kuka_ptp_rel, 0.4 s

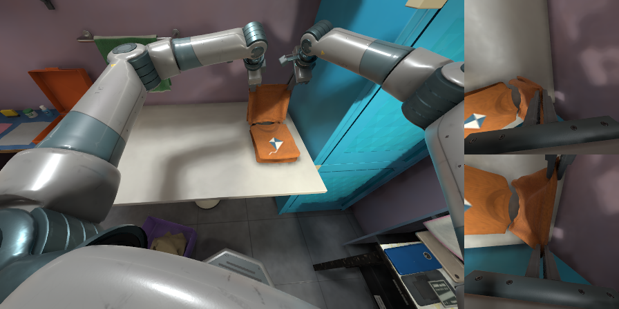R joints 98 10 -93 59 -105 66 -58, 884 -12 215, 54 12 -83, 76 34 55, 8. L joints 95 27 -87 86 62 -81 -9, 815 146 216, 57 6 -82, 77 33 55, 7. Torso joints 626. Base. Head 18 50. Camera 130 24 566, 61 20 -77, 31 -95 0

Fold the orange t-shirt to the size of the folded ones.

R: PTP_REL {A1 0.01, A2 -0.17, A3 0.18, A4 -0.55, A5 -0.59, A6 -1.18, A7 0.08}
R: GRIP(6.3)
L: PTP_REL {A1 0.15, A2 0.02, A3 -0.07, A4 -0.61, A5 -1.03, A6 0.71, A7 -0.74}
L: GRIP(5.5)
